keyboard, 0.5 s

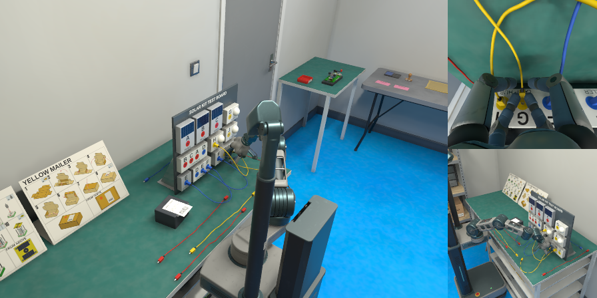R 85 1150 1740, -45 83 32, -89 -39 -24, 27, tips 0 -28 157, 28 0 158, 0 18 159, -18 0 159. Base. Camera 1214, 2 53 85, 100 -4 0

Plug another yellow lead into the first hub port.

> a1 i1 j1 x15 middle 0 11 4 ring -8 0 2
